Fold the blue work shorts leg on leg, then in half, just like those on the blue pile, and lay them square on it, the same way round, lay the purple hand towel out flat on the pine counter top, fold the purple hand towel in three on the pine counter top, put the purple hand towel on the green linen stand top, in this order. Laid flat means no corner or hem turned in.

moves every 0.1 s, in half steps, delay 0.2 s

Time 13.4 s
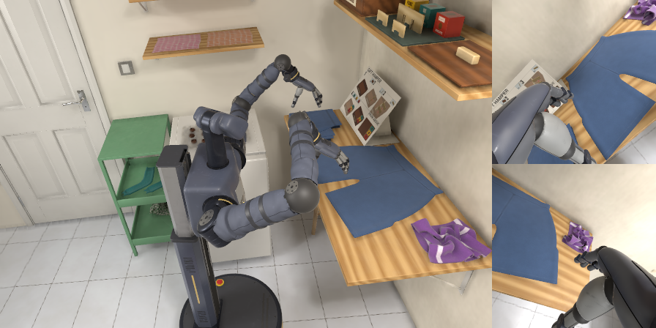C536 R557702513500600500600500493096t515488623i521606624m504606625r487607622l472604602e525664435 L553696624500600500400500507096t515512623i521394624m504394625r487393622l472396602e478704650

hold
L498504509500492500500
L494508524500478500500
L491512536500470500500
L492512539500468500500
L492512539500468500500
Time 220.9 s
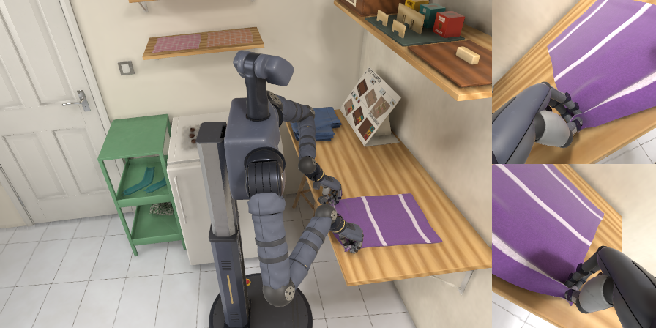C536 R577772483501600500599499513001t513536624i521550625m505553625r487547622l473549609e506737414 L571772544501600499400501496000t519453620i523439626m504443624r488447622l472444609e551708623

Li498522491
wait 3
R503490497 L500492500501500504500
R508472498499502502500 L504474501503502505500
R516458500 L517458502
R525452502501502502500 L525450502t501477487l501501500
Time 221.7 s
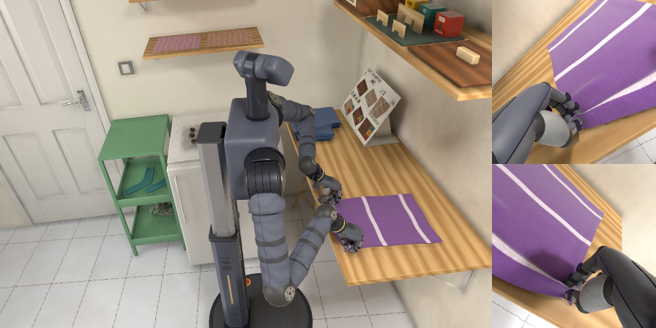C536 R577771483501600500599499513001t513536624i521550625m505554625r487547622l473549609e507737414 L571771544500600500400500496000t519453620i524439626m504444624r488447622l472444609e552708623

R536450503 L536452503
R547454504 L545456505e517466508
R555464506 L555464506m500508496e517464508
R562474506 L562472506e514468507
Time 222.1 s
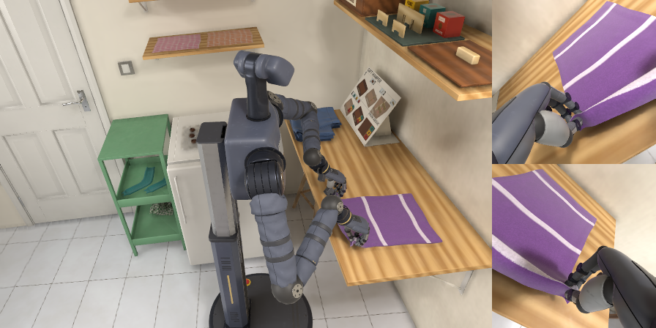C536 R582761483499600500599501511001t513536624i521550625m505554625r487547622l473549609e514738417 L576761545499600501400499496000t519453620i524439626m504444624r488447622l473445609e554703624

R566484505 L564484506e511476503
R566494505 L566496505t500476487e511482501
R564508506 L564508506e510490497
R560520507 L559520505r500501500e507498496
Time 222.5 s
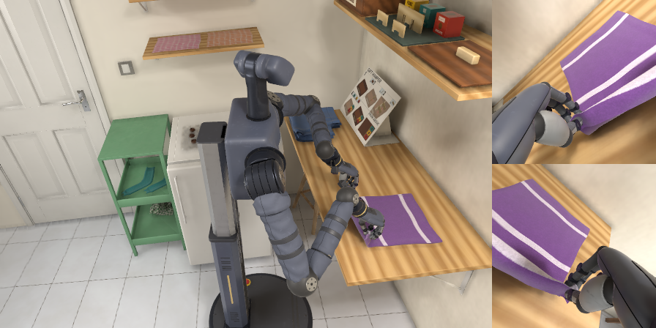C536 R595755484499600500599501511001t513536624i521550625m505554625r487547622l473549609e526737421 L589755546499600501400499496000t519453620i524439626m504444624r488447622l473445609e557697625

R555530504 L555530504i496523491e506506492
R549536504 L549534504e508506490
R540538504 L538538504m501509496
R530540504 L530540504l500501500
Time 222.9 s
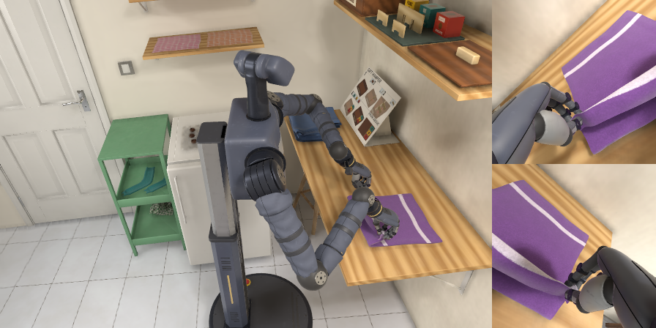C536 R608759485499600500599501511001t513536624i521550625m505554625r487547622l473549609e533736425 L602759547499600501400499496000t519452620i524438626m504444624r488447622l473445609e559696624

R521536503 L519538503
R515530500 L513530501t501476486i496524490r500501500
R508522500 L506522498
R502518499 L502516499t500475486i493522491
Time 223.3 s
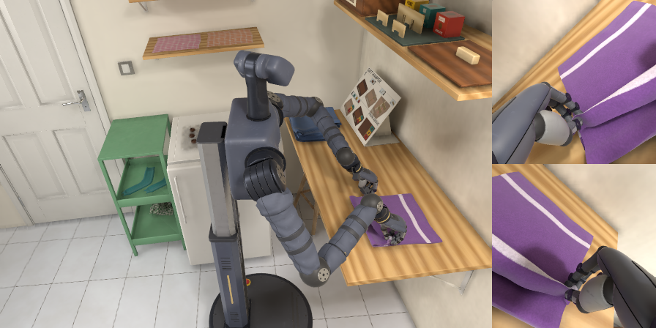C536 R615767486499600500599501511001t513536624i521550625m505554625r487547622l473549609e535736428 L609767548499600501400499496000t519452621i524438626m504445624r488448622l473446609e560698621

L501510502i488518493m500509496
Li489518492l500501500
L501506502i492521491m500510496r500501500
Lt503476486i495523490
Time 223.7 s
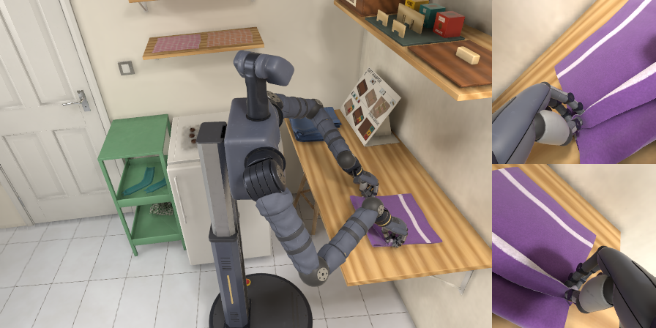C536 R616770486500600500599500511001t513536624i521550625m505554625r487547622l473549609e534737429 L610770547499600501400499497000t518451621i528441626m504445624r488448622l473446609e560700620

Rt507538481i498479490r500501500l500501500 L499504504500500500500i495522490
R499504498499500498500t505526489i499489495m499497497r499507501l498507501 L499502504499500498500t501488493i495514494m502503498r499494501l499495501
R499504498499500496500t503501498i500509500m499511500r499520502l498519502 L499500502499498496500t499511502i497498498m501489500r499486501l498485501
R499504498499500496500t502483501i500518500m499515500r500528501l499523500 L499502504501498496500t500529504i501488499m501481501r500481500l498479500
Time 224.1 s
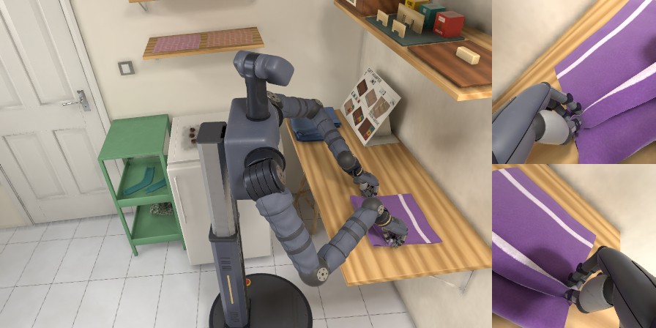C536 R616770486500600500599500511001t513536624i521551625m505554625r487547622l473549609e534737429 L610770547500600500400500497000t517451621i525440626m503445625r488449622l473447609e560700621

R502504499501500496500t502480501i499520500m500519501r500520500l501518499 L503502503501500496500t499533504i498487499m501482500r501481499l501483499
R504502501500500494500t501479500i499520498m500514500r501510498 L504500501501500496500t499529502i499488500m501488500r501488499l502490499
R504502499t501484499i500509499m500507500l501506499 L504502501501500496500t499521500i500495500m500496500l502495499
R506504500499500498500t501488499i500502500m500501500 L506502500t499515500i500499500
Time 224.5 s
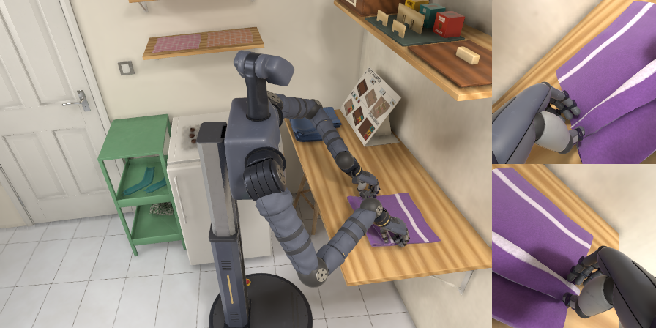C536 R617770486502600500599498512020t515530624i521564626m504566625r487570624l471569610e533737428 L610770548502600500400502496020t516467623i522432625m504431625r487433622l471429610e559700621

R511502501 L511502501l500499500
R515502502 L516502500t499505500i500501500
R519502501t500499501 L519504501t499501500
R521502501t500503501 L523502502t499497501
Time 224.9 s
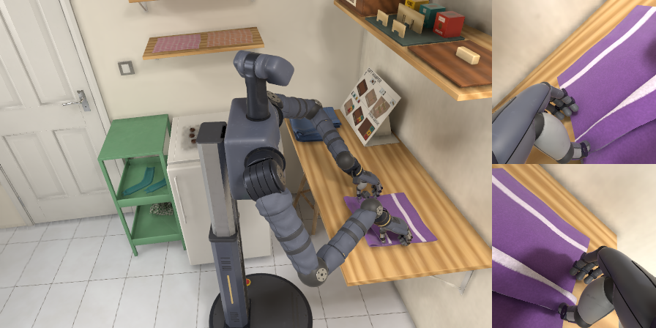C536 R619770486505600500599495512048t516512623i521576625m504576625r487576622l472578609e534737429 L612770548505600501400505496051t515490624i521424625m504424625r488424622l473422609e560701621

R525502502t499506501 L525502502t499494501e511494493
R527504501t499507501 L529504501t500491501e511494493
R530504502t499508500 L530504502t500490500e509496494
R530504502t499508500 L530504502t500490500
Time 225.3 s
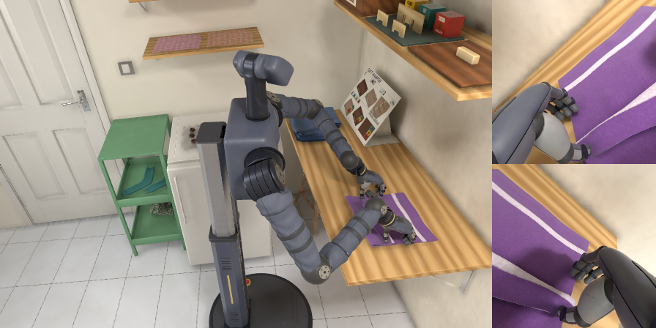C536 R623770487505600500599495512050t516510624i521576625m504575625r487576622l472578609e537736431 L616770548504600501400504496053t514492624i521425625m504424625r488424622l473422609e561700620

R528504503t500508500 L530504502t500491500
R527504501t500507500 L530502502t500492500
R529504501 L530504502t501494500
R527504501 L530504502
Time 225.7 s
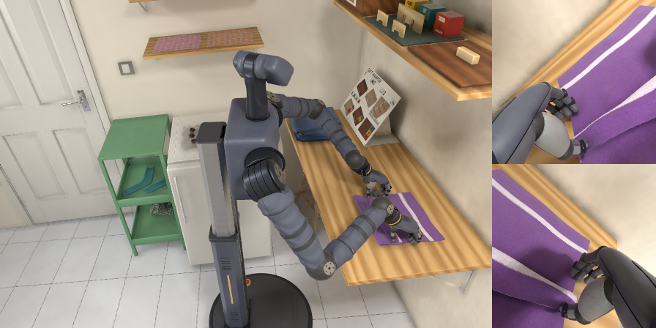C536 R628770487505600500599495512044t515517625i521576625m504575625r487576622l472578609e541735433 L622770548504600501400504496044t514484625i521425625m504424625r488424622l473422609e563699618

R525504502 L527502501499500498500
R523504502 L525504502
R521504501 L521504501
L515504500
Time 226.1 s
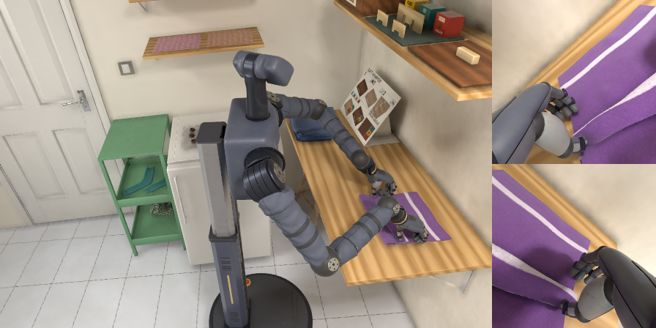C536 R633770488505600500599495512041t515519625i521576625m504575625r487576622l472578609e544733435 L627770549504600501400504496041t515480625i521425625m504424625r488424622l473422609e565699617

R506504500t500502499 Lt501499499
Rt500501499
hold
L502502499
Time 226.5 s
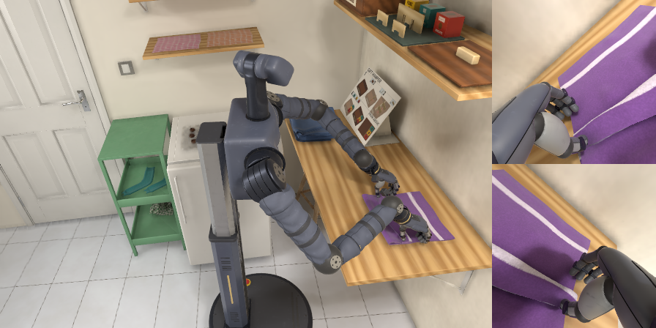C536 R636770488505600500599495512040t515520624i521576625m504575625r487576622l472578609e546732436 L630770549505600501400505496041t515480624i521425625m504424625r488424622l473422609e565699616

R500500500t501500500 L502498499t501499500
R502496499e502496491 L502496499
R504496499t501500501 L504496499t500500501
R506498500 L508498500
R511500501 L513500501
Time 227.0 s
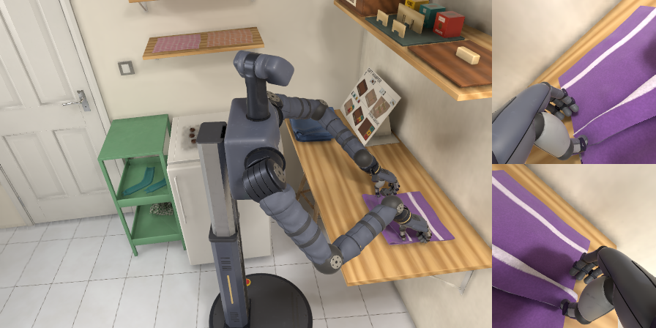C536 R636770488505600500599495511041t515519624i521576625m504575625r487576622l472578609e546732436 L630770549505600501400505496041t515480624i521425625m504424625r488424622l473422609e565699616

R515500502 L515500502
R519500503 L519500501
R521502503 L521502501e510492491
R521502501 L521500503
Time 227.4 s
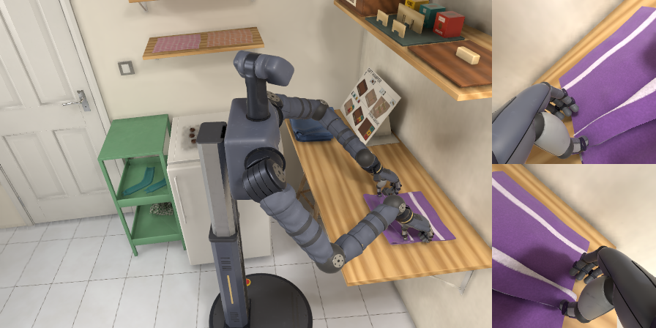C536 R638769488505600500599495512042t515519625i521576625m504575625r487576622l472578609e548731436 L632769549505600501400505496042t515481625i521425625m504424625r488424622l473422609e566698615

R521500501 L521500503t500500499
R521500503 L521502501
R521500503t500500499 L521500501
R519500501 L519500503
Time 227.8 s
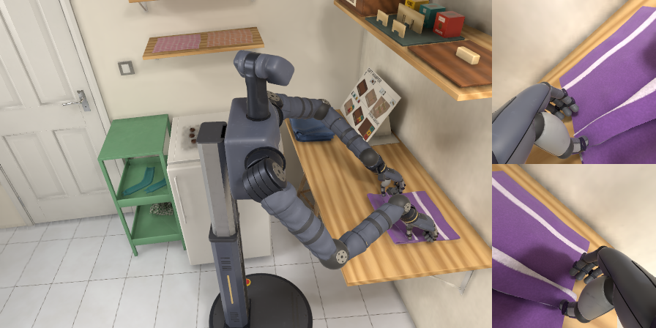C536 R643769488505600500599495511042t515519625i521576625m504575625r487576622l472578609e551729439 L637769550505600501400505496042t515481625i521425625m504424625r488424622l473422609e568697614

R517500502 L518500504
hold
Rt499501500 L504500499
Lt500499501
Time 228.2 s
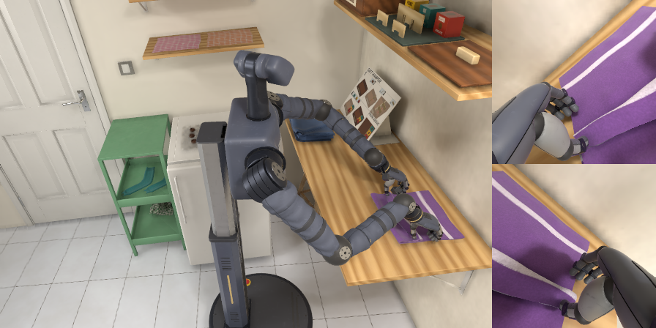C536 R647769489505600500599495511042t515518624i521576625m504575625r487576622l472578609e554728441 L641769550505600501400505496043t515482624i521425625m504424625r488424622l473422609e569697612

Rt500501501
L500500500
R502494499 L500494500
R502486499 L500486500
R500480500 L500480500
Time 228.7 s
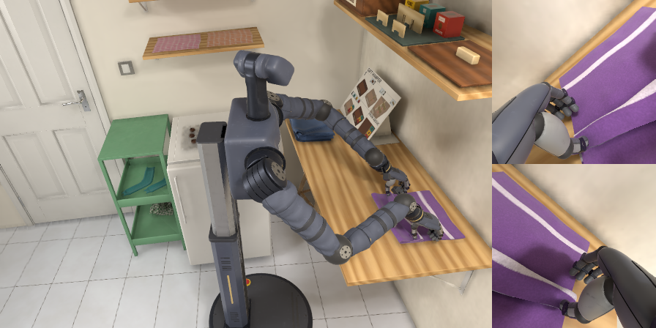C536 R647769489505600500599495511042t515519625i521576625m504575625r487576622l472578609e554727441 L641769550505600501400505496042t515482625i521425625m504424625r488424622l473422609e569697612

R500476500 L500476500
R500476500t500499500 L498476501
R500476500 L498476501
R498478501 L500478500
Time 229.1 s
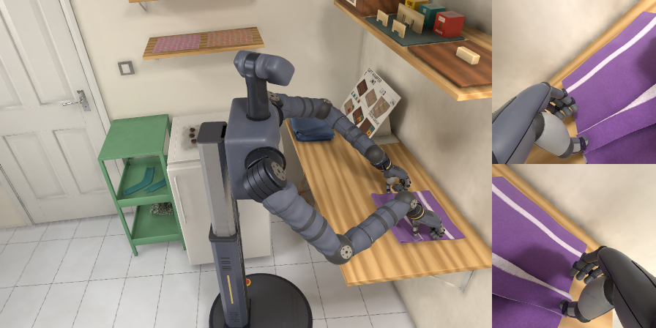C536 R647765489505600500599495511041t515519625i521576625m504575625r487576622l472578609e554727441 L641765550505600501400505496042t515481625i521425625m504424625r488424622l473422609e569696613

R500482500 L502482499
R500490500 L500490500
hold
hold
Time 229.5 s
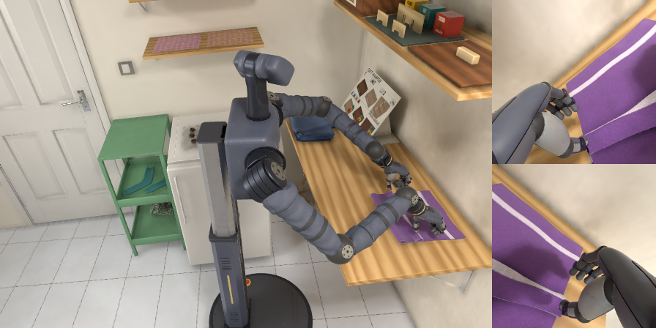C536 R647761489505600500599495511042t515518625i521576625m504575625r487576622l472578609e555726440 L641761550505600501400505496042t515481625i521425625m504424625r488424622l473422609e569694614

L500500500
R498500501t500505500i500496500m500496500r500496500l500495500 L498500499t500495499i500504500m500504500r500504500l500504500
R488500503502498499500t500513500i500488500m500488500r500488500l500487500 L489500497t500487499i500511500m500512500r500512500l500511500
R476502504502496499500t500513500i500488500m500488500r500488500l500487500 L476502494500502500500t500488500i500511500m500512500r500512500l500511500
R466504505500494500500t500504499i500498500m500499500r500494500l501495500 L464504489500504500500t500499500i500503500m500502500r500505500l500505500e494498510
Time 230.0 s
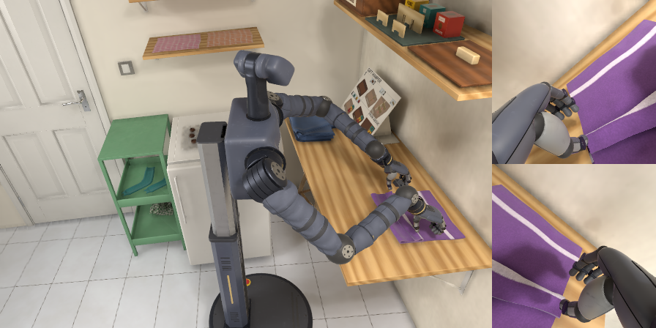C536 R647760489505600500599495512037t515521625i521573625m504573625r487573622l472575609e555726440 L641760550505600501400505496036t515478624i521427625m504427625r488427622l473425609e569694614

R458504507500494500500t501515496i500492498m500497499r500496500l501497500 L459504486t501491498i500505499m500502499r500504500l500505500
R455504508500494500500t500503499i500497499m500499500 L459504486500502500500t500498500i500503500m500504500
R457508509500494500500t501514496i500491498m500494499l500498500 L459508486500504500500t500498500i500504500m500505500
R463510508498494501500t502521491i499488496m500492498 L463510487t499500500i500501500m501500500
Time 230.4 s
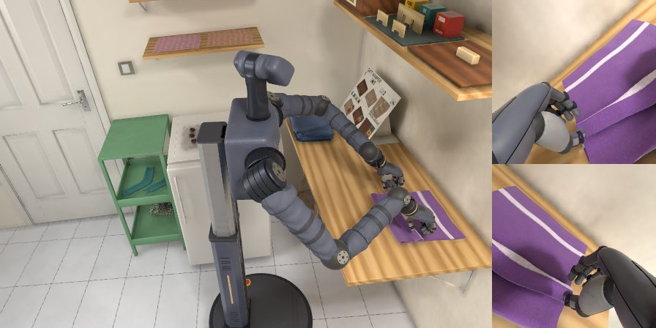C536 R639761491505600501599495516012t516536623i521562625m504565625r487563622l473565609e551729437 L634761547505600500400505498017t516468624i521437625m504435625r488437622l472435609e568694616

R469512506t500497501i500502501m500500501 L470512487500502500500t501485496i500508498m500503499
R475516507500496500500t500501500i500499500m500499500 L477516492t500500501i500501500m500501500
R483520505t499487505i500504502m500502501 L484518494t501496499i500502500m500503500
R490522503 L491522496501502502500t499507502i500497501m500500501
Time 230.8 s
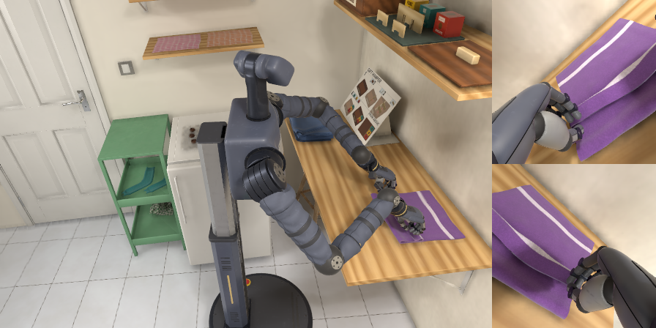C536 R632763492505600500598495519001t516543621i521558624m504560625r487562622l473563609e546732435 L626763545506600500400506500005t516460622i521442624m504439625r488438622l472437609e566696617

R496522499i500503501 L495522497
R500520500e499500496 L500522500500500500500
R500518500 L500518500
R499510498 L500510500t500501500
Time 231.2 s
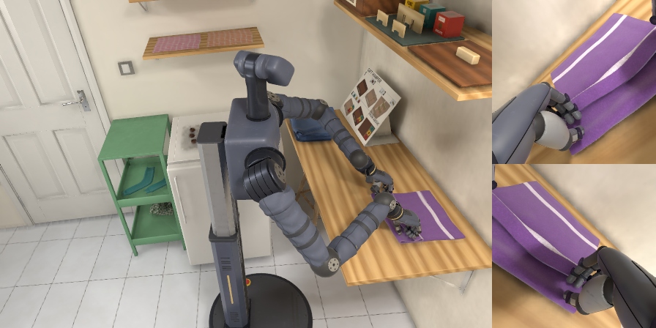C536 R630768493505600501598494520012t515534625i521561625m504561625r487562622l473563609e543734435 L624768544505600501400505501011t515466624i521440625m504439626r488438622l472437609e565698616

R500504500
R500500500
hold
L500502500
R500504500 L500506500
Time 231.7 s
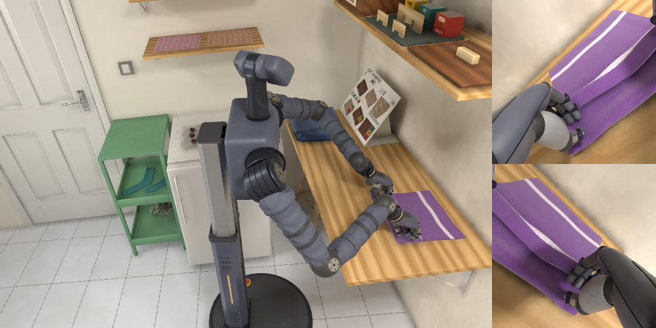C536 R630770493505600501598495520012t515533625i521561625m504561625r487562622l473563609e543734434 L625770544505600501400505501012t515467624i521440625m504439626r488438622l472437609e565700615

R500510500t500499499 L500510500
R500510500 L500510500
R500508500 L500510500i500499500
R500508500t501499500 L500512500
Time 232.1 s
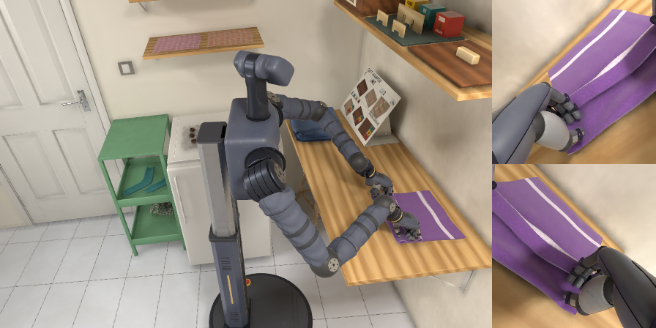C536 R630771493506600501598494520012t515533624i521560625m504561625r487562622l473563609e543734434 L625771544505600500400505501012t515467624i521440625m504440625r488438622l472437609e565700615

R500508500t501501500i500499500r500494500l500494500 Lm500499500
R500510500t501506499i500497499m500499500 Li500499501
Rt501510497i500495498m500498499l500496500
Rt501508498 Lt501501501
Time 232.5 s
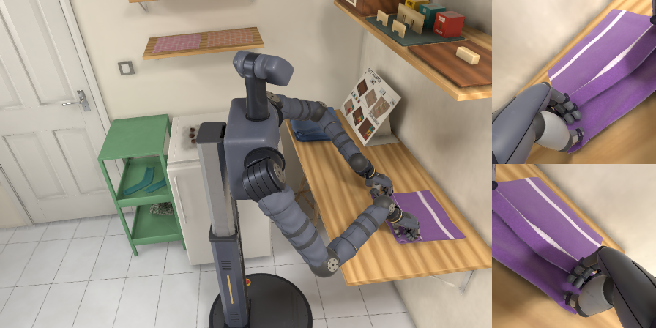C536 R630771493506600501598494520012t515534623i521560625m504561625r487559622l472560609e543734434 L625771544506600500400506501012t514467624i521440625m504439625r488438622l472437609e565701615

Rt501504499
Ri500499500m500499500 Li500498500
hold
Rt500499501i500500501 Lt502505500i500494500m500496500r500497500l500497500
R499506498500502500500t499487504i500511503m500510503r499512503l498510502 L498508501501498498500t502515499i501484500m500486500r500490500l500490500
R498506499499504498500t499464505i500529504m500531504r499531504l497530500 L498508501501496496500t502526499i501473500m500476500r500484500l500484500
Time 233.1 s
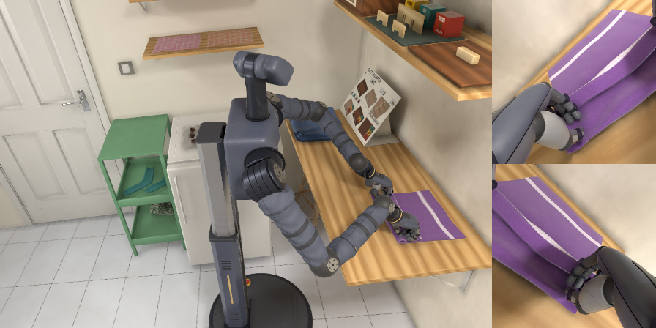C536 R630771493506600501598494520003t516541622i521557624m504560624r487556622l472558609e543734434 L625771544506600500400506501012t514467625i521440625m504439625r488438622l472437609e565701615

R498506499501504496500t500454501i500544500m500538502r500543500l499539495 L496508501500498494500t502538498i500465498m501469499r500478500l499479500
R495508497501502496500t501453498i500539497m500538498r501535497l501528494 L494508502501500496500t502546496i500462494m501463496r500475500l500479498
R493514496499500498500t501457491i500524494m500524495r501518497l503514495 L492510502501500498500t502547491i499474496m501464495r500476500l501481494
R495516495499500498500t501468490i500507498m500510498r501509498l502508496 L494512502501500498500t502538488i500494501m500486500r500483499l501485493
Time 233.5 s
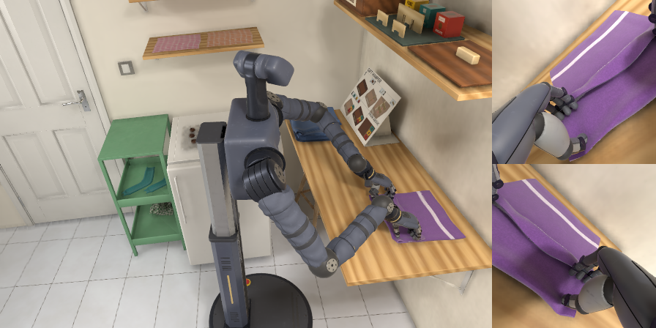C536 R630770493509600501598491518051t514520627i521586628m504586628r486586626l469587610e542734435 L625771544509600501400509499054t516484623i522413625m504416625r488421622l472419610e564701615

Rt500479491m500501500 L497510503i500506503m499502503r500491499l500490495
R497508497 L497506503t498508495i500506503r500495500
R495506497500500500500t498498498i500499500 L495506503500500500500t496503498m499505502r500497500
Rt497503501 Lt495498500m500502501
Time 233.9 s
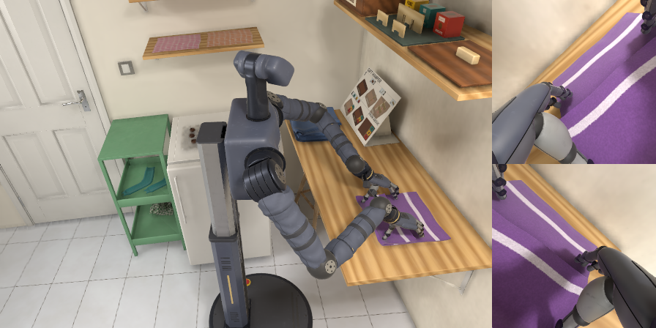C536 R629771493510600501598490518096t517475618i521606624m504608625r488606622l472603603e541735434 L624772544510599501401510500096t520528616i521392623m505389623r488396622l472397603e564702615

R497506497t496507503 L497506503500500500500t494494503
R497506497498500501500t496509505 Lt493491504
R499506496499500502500t496511505 L499508504501500502500t493488505
Rt495512505 Lt493486506
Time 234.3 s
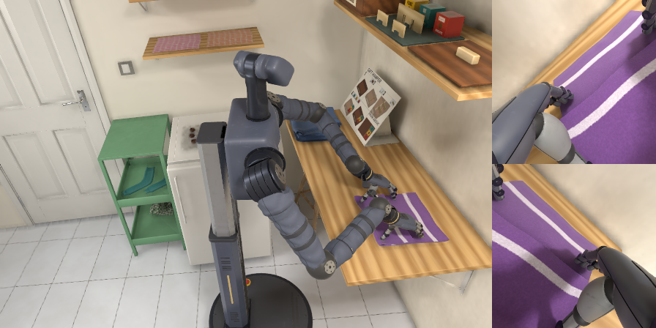C536 R628772492509600501598490518096t517474617i521605624m504607625r488607622l472604603e540735434 L623772544509600501400509499096t519529615i521394624m504394625r488393622l472396602e564702615

R503508497500498500500t495513505 Lt494485506
Rt495514504 L502510506502500499500t494483506
R501510496498500501500t495514504 Lt494480506
R501510496498500501500t495514504 Lt493480505
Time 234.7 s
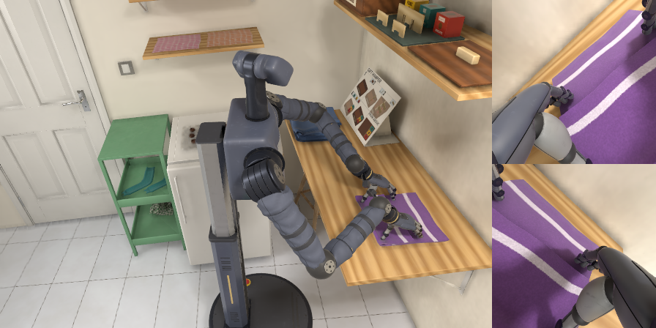C536 R628771492507600501598492518096t517480620i521605624m504607625r488607622l472604603e541735434 L622772544507600500400507499096t517523619i521394624m504394625r488393622l472396602e564702615

R503510495t495513503 L504512507501500498500t494480505
R505508495500498500500t495513503 L504512507502500499500t494482504
L504510509t495483503
R505510495t495510502 L504510509501502498500
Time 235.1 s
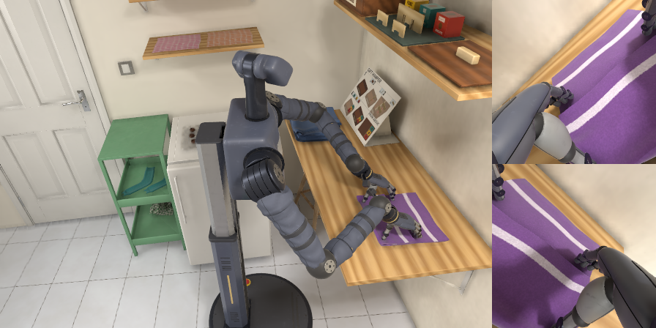C536 R627771492506600501598494518096t516486622i521605624m504607625r488607622l472604603e541735434 L621771544506600500400506499096t515513622i521394624m504394625r488393622l472396602e564702615

R503510495t494508502
R500508494 L502510508501500498500
R502508493498500501500t494507501 Lt495493501
R502510493t494505500 Lt494495501
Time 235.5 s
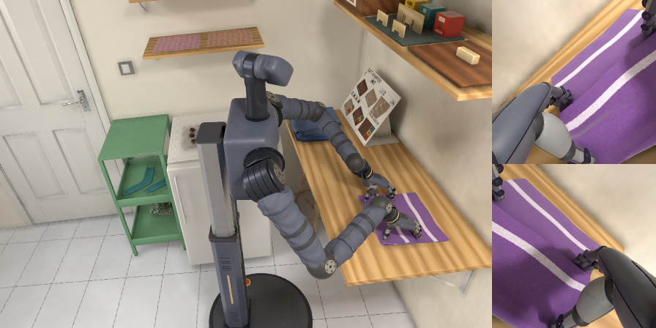C536 R627771492505600501598495518096t516490624i521605624m504607625r488607622l472604603e541735434 L621771544505600500400505499096t515505625i521394624m504394625r488393622l472396602e564701616

Rt493503500 L502510508t494496500
R501508496t493502500 L500510508502502499500t494497500
R500508494t493502500 Lt494498499
R500508494500498500500 L500510508t494500499
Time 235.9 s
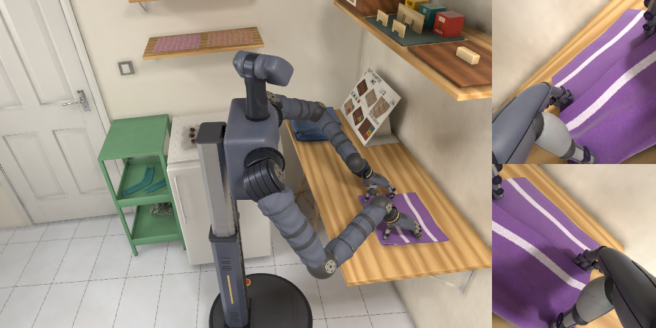C536 R626771492504600501598496518096t516492624i521605624m504607625r488607622l472604603e541735434 L621771544505600500400505499095t515504625i521394624m504394625r488393622l472396602e564701616

R498508494t493500499 Lt494501499
L498508507t494502499
Rt492499498 Lt494503498
R500508494t492498498 L498508507502500499500
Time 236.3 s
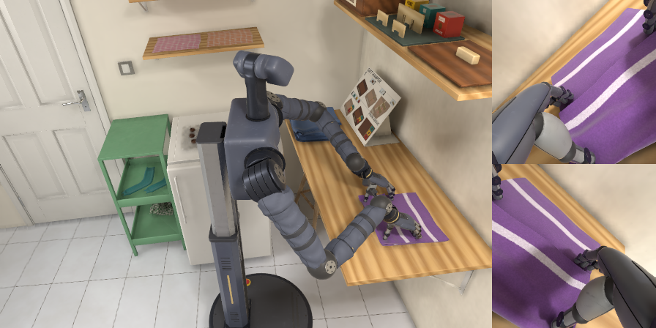C536 R626771492504600501598496518096t516493624i521605624m504607625r488607622l472604603e541735433 L621771544504600500400504499095t516504624i521394624m504394625r488393622l472396602e564701616

L500508506
Rt493498499 Lt493502499
Rt494499499
R499498496498498499500t495499499 L499498504
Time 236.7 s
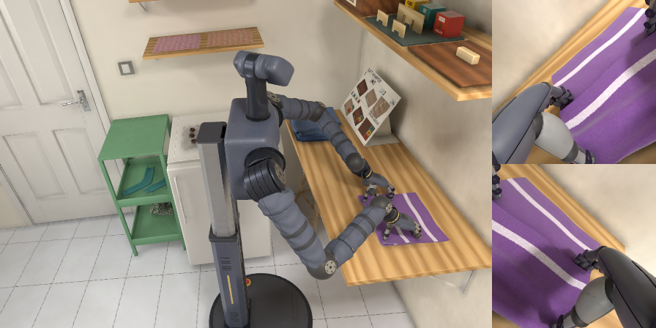C536 R626771492504600501598496518096t514491623i521605624m504607625r488607622l472604603e541735433 L621771544504600500400504499096t516506623i521394624m504394625r488393622l472396602e564701616

R499486496496498499500 L499484504502502499500
R503470497t498501500 L502468506t496501500
R508458498t501501501 L505458505t501502500
R515454494500500500500t504498501 L514456505t504504500
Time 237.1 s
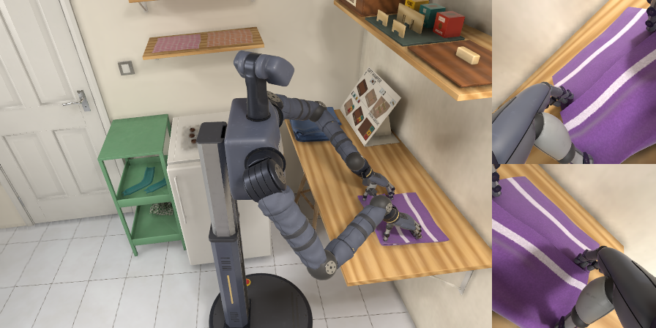C536 R626770491504600500598496518096t510491622i521605624m504607625r488607622l472604603e541735433 L621770545504600501400504499096t511507623i521394624m504394625r488393622l472396602e564701617

R523456492t505497500 L522456505t504504500
R531462492500502500500 L531462506500498500500t503503500
R539470492 L537472509e514478496
R530482496 L529484507500498500500
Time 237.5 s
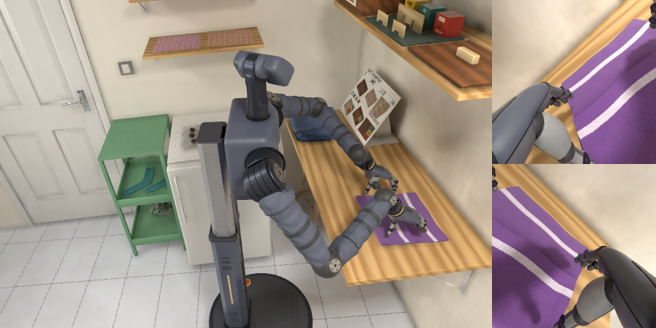C536 R629761490504600499598496519096t514489623i521605624m504607625r488607622l472604603e545732433 L623761546504600501400504499096t513511623i521394624m504394625r488393622l472396602e564697618

L513492503
hold
L498498499
R499500498
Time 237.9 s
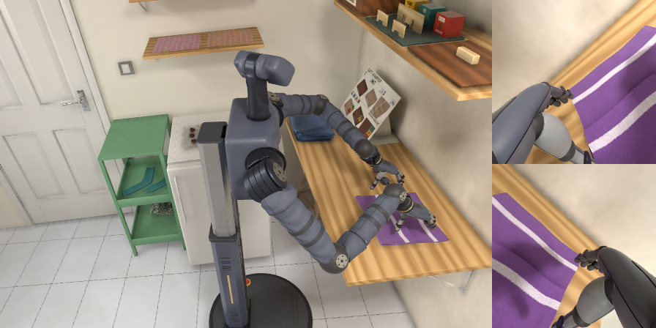C536 R635757489504600499598496518096t515488623i521605624m504607625r488607622l472604603e550729434 L629757547504600501400504498096t515512623i521394624m504394625r488393622l472396602e566694618

hold
R502502499
R502502499 L502502499
hold
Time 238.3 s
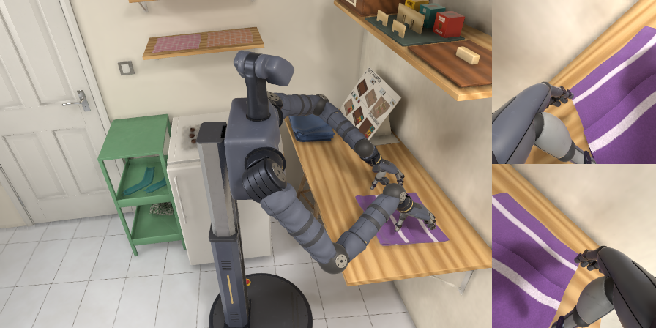C536 R635757489504600499598496518096t515488623i521605624m504607625r488607622l472604603e550729434 L629756547504600501400504498096t515512623i521394624m504394625r488393622l472396602e566694618

hold
hold
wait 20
R525500500501502502500t500513501i500488501m500492500r500493500l500494503 L526502504t500488501i500512501m500507500r500508500l500505503
R549502499t500517501i500483501m500488500r500488500l500491505 L549502506t500484501i500516501m500512500r500512500l500509504
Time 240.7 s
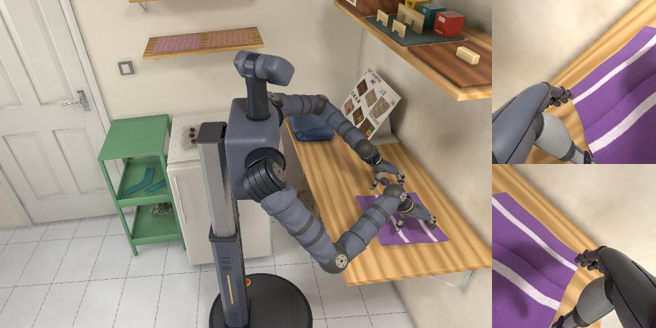C536 R635757489504600499598496518096t515488623i521605624m504607625r488607622l472604603e550729434 L629757547504600501400504498096t515512623i521394624m504394625r488393622l472396602e566694618

R560502501t500515501i500486501m500488500r500489500l500490505 L560502507t500486501i500514501m500511500r500512500
R554506500500502500500t500514500i500487500m500488500r500489500l500489503 L556504508501498502500t500488500i500512500m500512500r500512500l500507503
R548504500t500514500i500487500m500488500r500489500l500489502 L547506506t500487500i500512500m500512500r500512500l500509503
R541504499500502500500t500513500i500488500m500488500r500489500l500489500 L541506506t500488500i500511500m500512500r500512500l501517503
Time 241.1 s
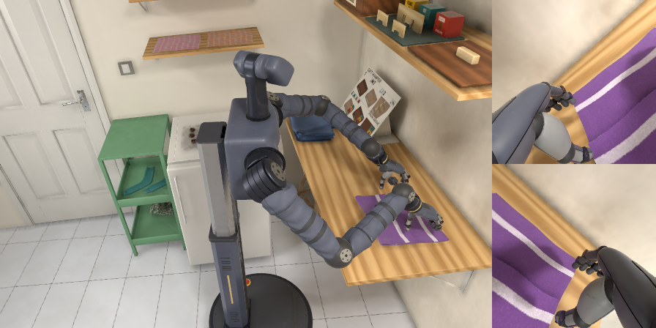C536 R643757489503600499599497517074t515504624i521590625m504595625r488596622l472595607e555726438 L637757548504600501400504498075t515497624i521409625m504405625r488405622l472404606e569694615

R537506500t500511500i500489500m500488500r499489500l500493499 L536506505t500489500i500512500m500512500r500512500l501516501e514496482
R535510501500502500500t500503500i500495500m500488500r499488500l500491499 L535508505498500501500t500491500i500505500m500512500r500512500l500512500
R531512500500502500500t500501500i500496500m500493500r500489500l500496500 L532512502t500498500i500505500m500505500r500505500l500503500
R527514499t500502500m500495500r500494500l500496500 L528514503500498500500t500498500i500503500m500505500r500505500l500503500
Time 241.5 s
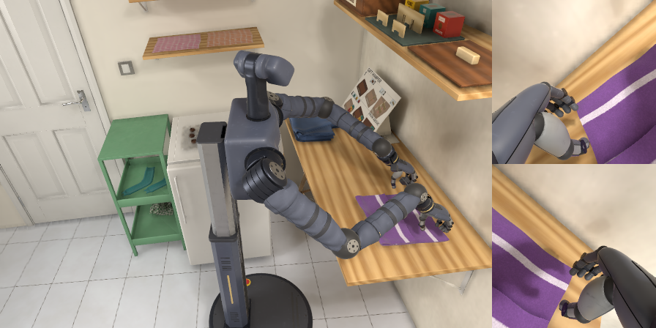C536 R653759489502600499599498515043t515520624i521574625m504580625r488582622l473579609e560722443 L647759549503600501400503497046t515483625i521424626m504420626r488420622l473421610e572693611

R523512500502502499500t500499500i501500500m500499500r500497500 L523514502m500501500
R518512499t500506499i500496499m500498499 L519512503t501489498i500506499m500504499
R516514500500502500500t500502500i500499500m500498500 L518514504500500500500t500497500i500502500m500501500
R515516500501502502500t500505499i500497500 L515514502t500501500i500499500m500502500
